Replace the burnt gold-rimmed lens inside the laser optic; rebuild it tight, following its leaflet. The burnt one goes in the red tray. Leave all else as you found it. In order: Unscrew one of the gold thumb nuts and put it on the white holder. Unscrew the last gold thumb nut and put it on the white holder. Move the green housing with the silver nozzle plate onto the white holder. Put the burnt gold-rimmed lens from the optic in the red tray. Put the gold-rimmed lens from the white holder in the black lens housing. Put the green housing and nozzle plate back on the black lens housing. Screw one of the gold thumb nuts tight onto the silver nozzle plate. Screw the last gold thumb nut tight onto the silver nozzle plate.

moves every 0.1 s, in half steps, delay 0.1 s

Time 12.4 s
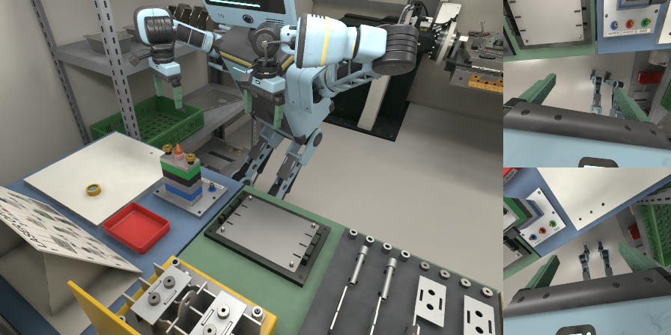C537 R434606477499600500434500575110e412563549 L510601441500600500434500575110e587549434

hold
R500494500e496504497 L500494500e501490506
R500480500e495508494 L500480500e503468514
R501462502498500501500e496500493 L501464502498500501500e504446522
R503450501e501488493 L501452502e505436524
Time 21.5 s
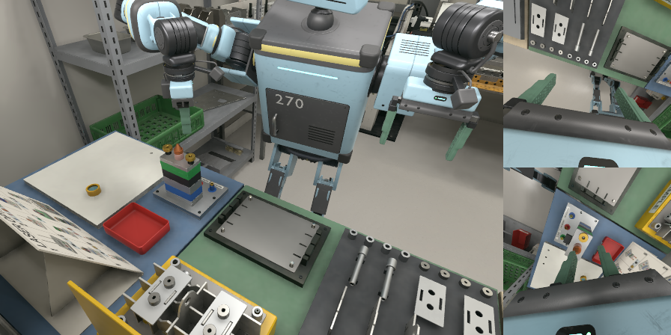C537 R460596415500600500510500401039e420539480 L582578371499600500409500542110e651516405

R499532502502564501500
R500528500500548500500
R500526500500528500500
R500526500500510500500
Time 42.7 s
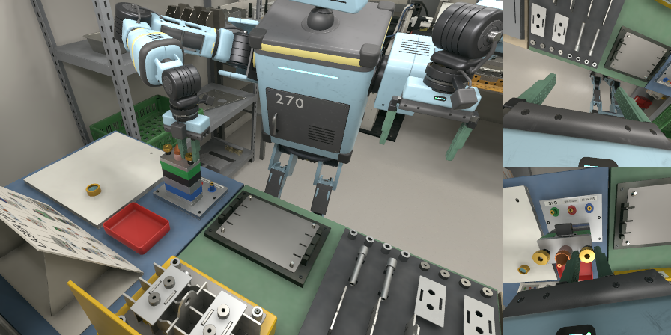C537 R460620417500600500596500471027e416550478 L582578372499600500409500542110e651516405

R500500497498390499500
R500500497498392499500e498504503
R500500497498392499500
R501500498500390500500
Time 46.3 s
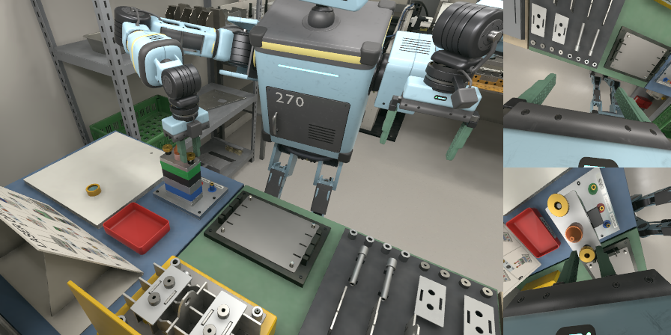C537 R460621417500600500577500563033e416552478 L582579371500600500409500542110e651515405

R500498500500610500500
R501496498500610500500e502488497
R500502500500610500500
R500500500502610501500e507488498
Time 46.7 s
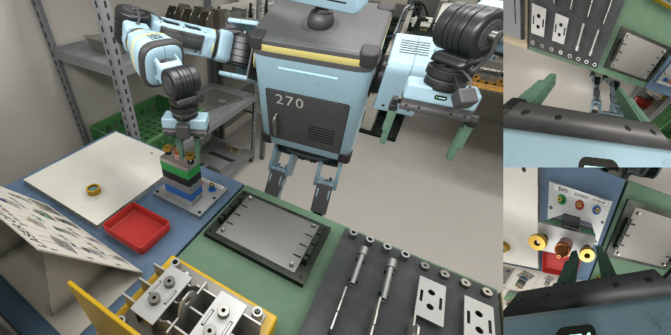C537 R460620417500600500599500485033e416550478 L582578371499600500409500542110e651516405

R500502500502610501500
R501498498500608500500
R500500500500608500500e503486502
R499500502500610500500
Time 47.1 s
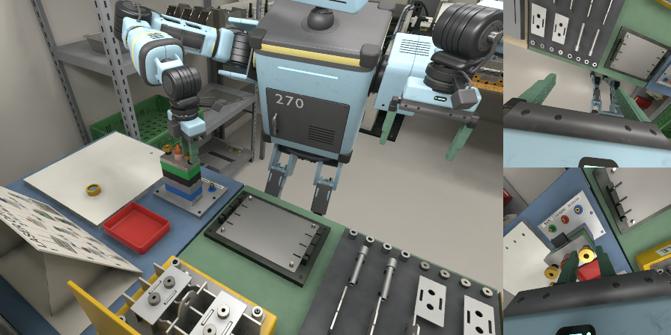C537 R460620417500600500556500417033e417549478 L582578371499600500409500542110e651516405

R500500500500610500500
R500500500500602500500
R500500500500564500500e503492500
R500500500500514500467
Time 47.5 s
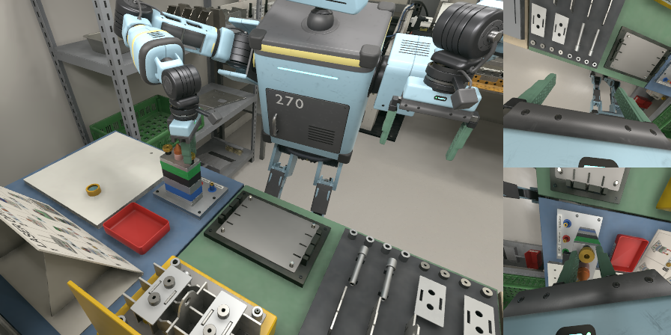C537 R460620417500600500478500402033e418546478 L582578371499600500409500542110e651516405

R500500500500456500500
R500500500500412500500e498508499
R498500499500394500500
R500500497500390500500
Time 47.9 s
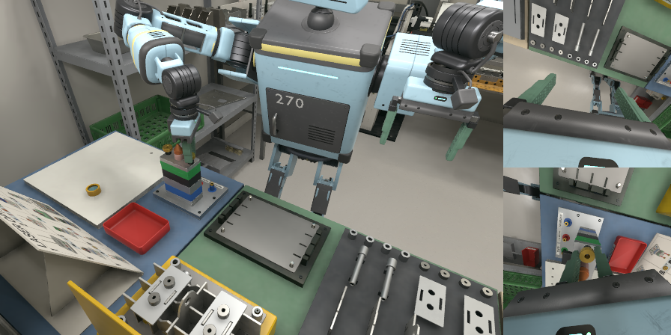C537 R460620417500600500502500400027e418547478 L582578371499600500409500542110e651516405

R500500497500390500500e496506502
R500500497500390500500
R500500497500390500500
R500500497498390499500e497508500
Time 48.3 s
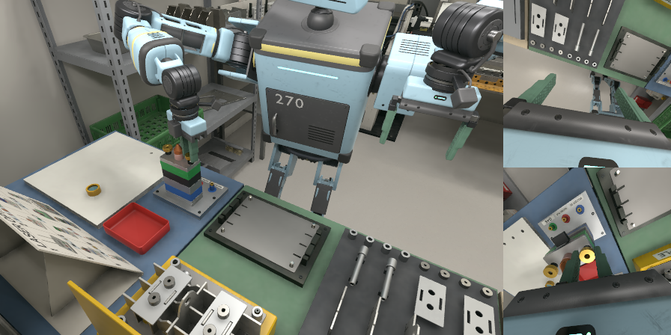C537 R460620417500600500575501434027e417549478 L582578372499600500409500542110e651516405

R500500497498390499500
R500500497498390499500
R500500497498390499500e498510499
R500500497498390499500
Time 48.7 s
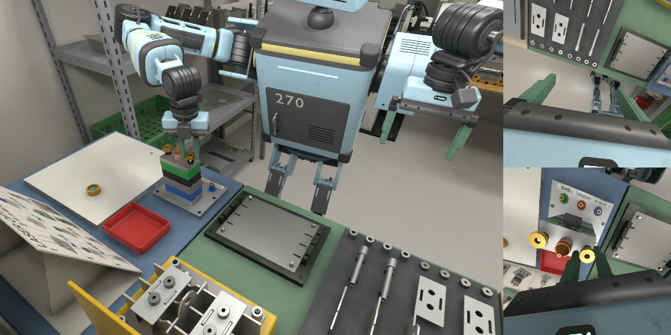C537 R460620417499600500599501512027e416551478 L582578371499600500409500542110e651516405

R500500497498390499500e499504502
R500500497498390499500
R501500496498390499500
R501500498500392500500
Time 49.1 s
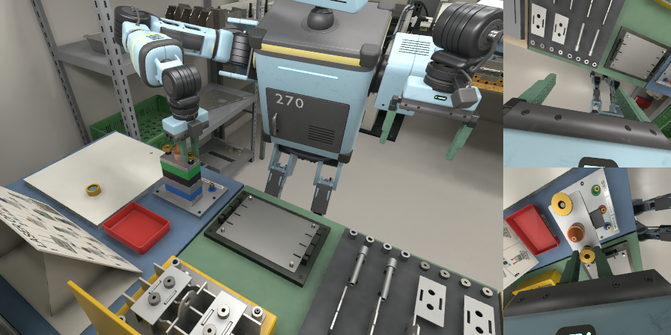C537 R460620417499600500558501582027e416552478 L582578371499600500409500542110e651516405

R501500498500392500500e500506497
R501498498501390498500
R501498498501390498500e499502502
R501498498500390500500
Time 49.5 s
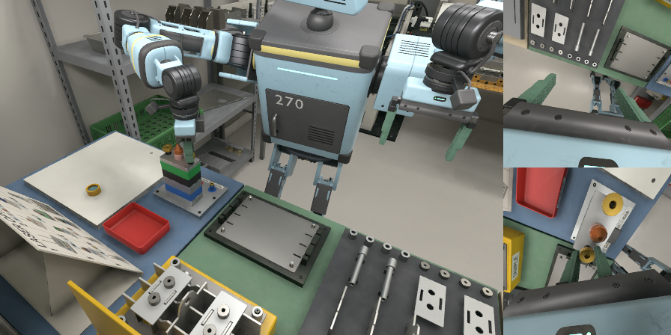C537 R460620417499600500479500598027e415554478 L582579371500600500409500542110e651517405

R501496498500390500500
R501496498500390500500
R501496498500390500500e498504499
R501494498500390500500
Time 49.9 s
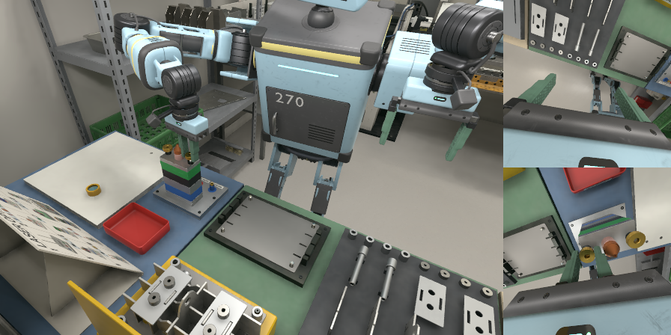C537 R460620417499600500413499550027e415556478 L582578371500600500409500542110e651515405

R501494498500390500500e499500502
R500496500500398500500
R500502500500436500500
hold
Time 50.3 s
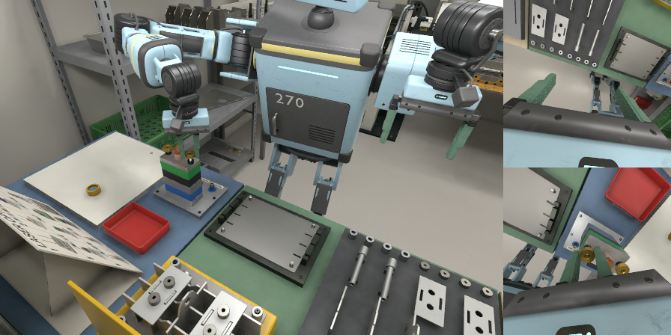C537 R460619417499600500404499472027e415556478 L582578371499600499409500542110e651515405

hold
R500498500500500500500
hold
R500498500500500500507
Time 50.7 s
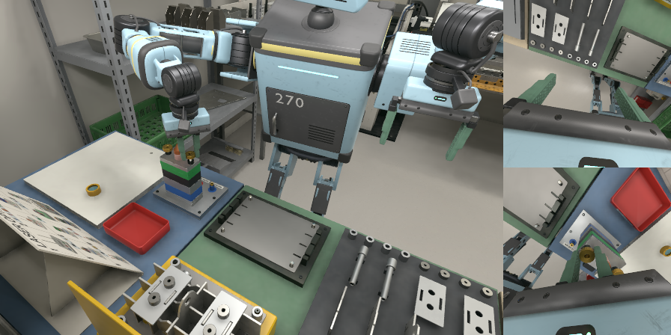C537 R460619417499600500407499462027e415557478 L582578371499600500409500542110e651515405

R500494500
R500486500
R500476500500506500500
R499466502500516500500
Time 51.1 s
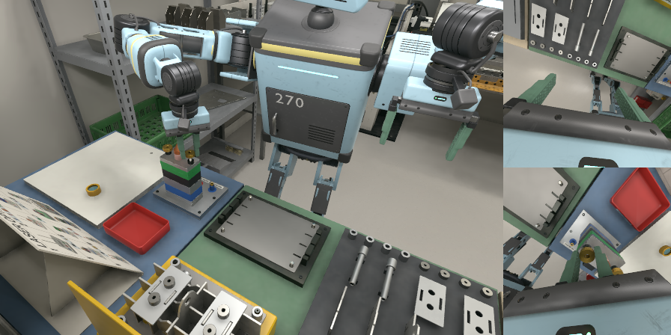C537 R460618417499600500407499462027e415556478 L582578371499600500409500542110e651515405

R492458504500528500500
R481458505500538500500
R463472512500542500500e494488531
R448488518501546498500e490498543
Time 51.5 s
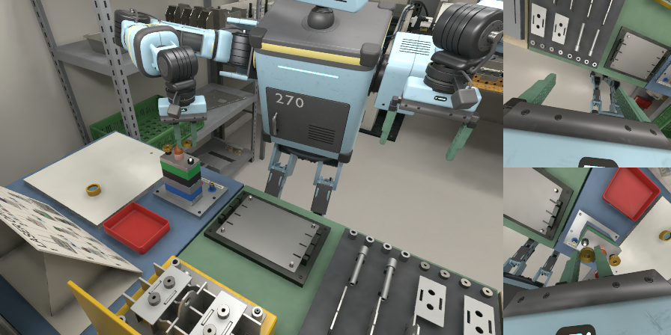C537 R458609417499600499402499481027e415553481 L582578371499600500409500542110e651515405

R432504523501550498500e487512553
R419512526500552500500
R409518528499558502500
R403520531500562503500
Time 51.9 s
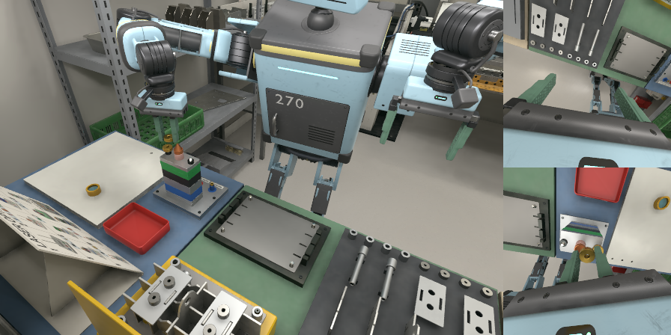C537 R444609422500600500402500518027e412555492 L582578371499600500409500542110e651516405

R401522532502562501500
R401522532500562500500
R408528530500564500500e499516547
R415536528500566500500
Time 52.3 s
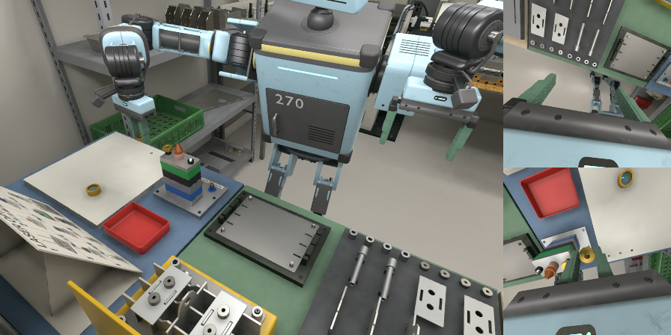C537 R422614429500600500421500562027e411562505 L582578371499600500409500542110e651516405

R431550520499566502500
R449568516502566501500
R469582511502566501500
R484592505499564502500
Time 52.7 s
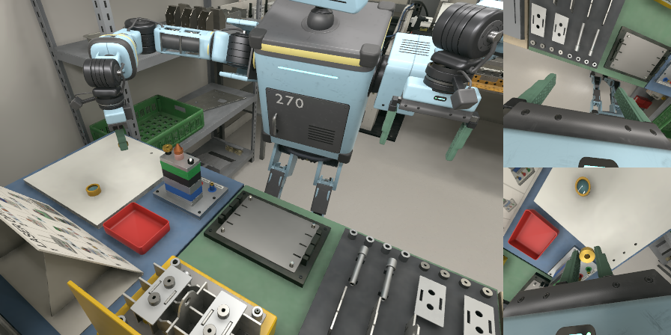C537 R407625434500600500461500592027e411566511 L582578371499600500409500542110e651516405

R496592502499558502500
R500584500500550500500e498512486
R500574500498544499500e498510486
R500562500498538499500e499510489
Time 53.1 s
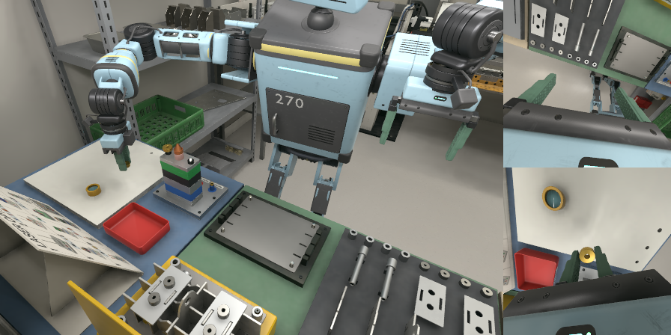C537 R405645435500600501505499600027e410570509 L582578371499600500409500542110e651516405

R502548501500528500500
R501536498499520502500
R500530500499512502500
R500524500500506500500
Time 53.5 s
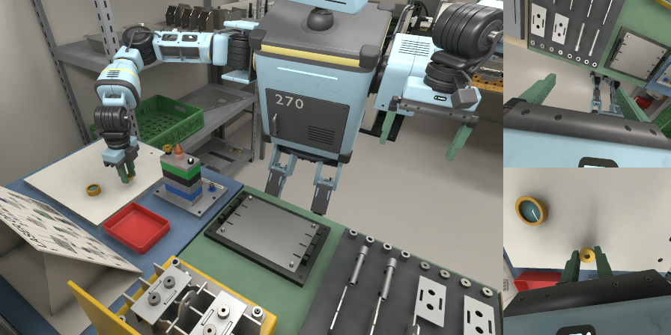C537 R405656435500600500528500596027e410572506 L582578371499600500409500542110e651516405

R500518500
R501512498
R500506500
hold
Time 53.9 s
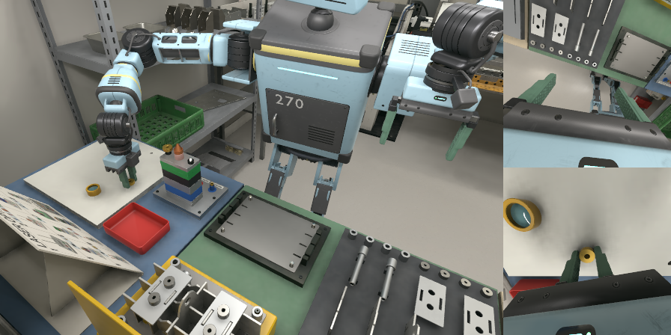C537 R405661435500600500531500595027e410573504 L582578371499600500409500542110e651516405

hold
R502504501500500500512
hold
hold
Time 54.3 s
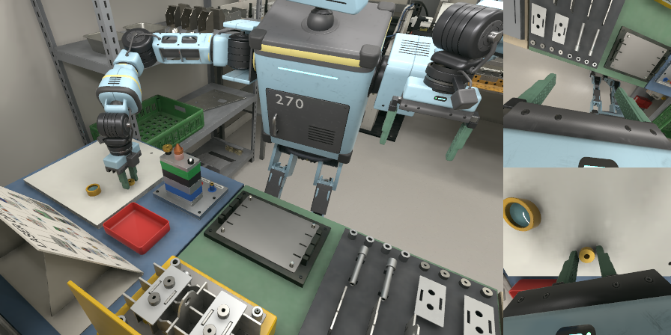C537 R405661435499600500531500595039e410573504 L582578371499600500409500542110e651516405

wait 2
R498492499
R500482500
R500470500500504500500
R500462500500510500500
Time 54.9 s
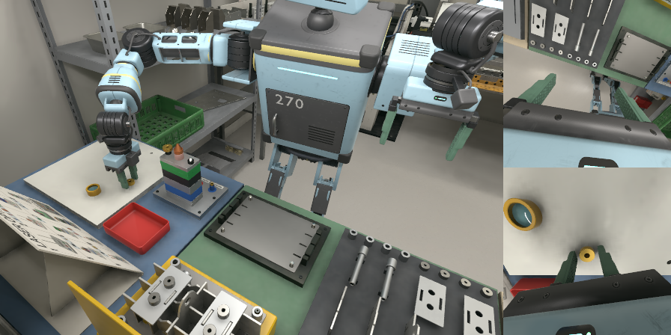C537 R405659435499600500531500595039e410573505 L582578371499600500409500542110e651516405

R500460500500526500500
R500460500500546500500
R501454498500564500500
R504448498501578498500e501484508
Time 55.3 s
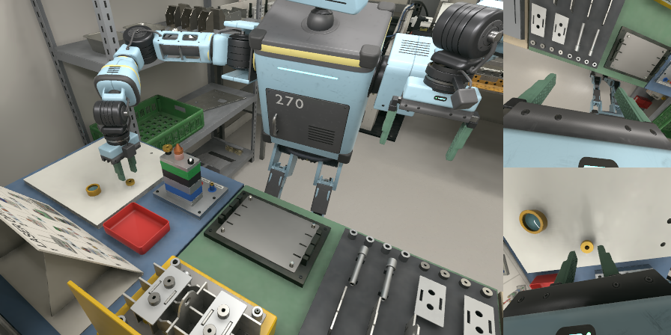C537 R405651435499600500549501587039e410571508 L582578371499600500409500542110e651516405

R510442497501590498500e501482508
R520442498500596500500e501484508
R529446495500598500500
R537450491500598500500
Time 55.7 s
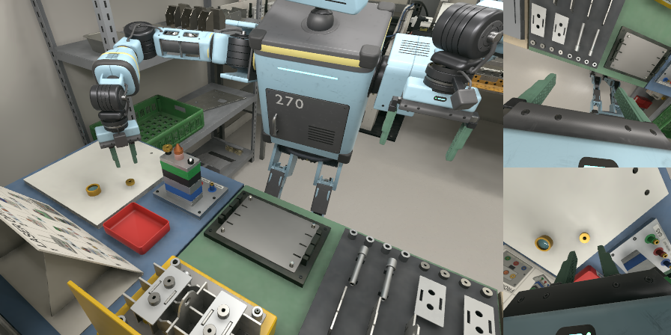C537 R407638435499600500592501539039e410568510 L582579371500600500409500542110e651516405

R545454492501598498500
R547454491501596498500
R546454490500594500500e501480486
R546456490500596500500e501478486
